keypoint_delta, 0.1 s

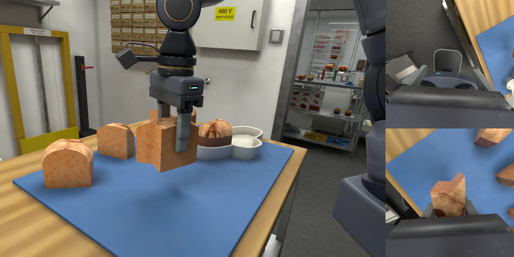R -28 162 421, 0 100 0, -58 0 81, 55. L 166 -36 81, 0 100 0, -39 0 92, 110. Base. Camera 281, 2 31 95, 100 -7 0

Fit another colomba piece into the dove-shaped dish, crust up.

R515486525478500494525500507 L500500500500500500500500500 B500500500
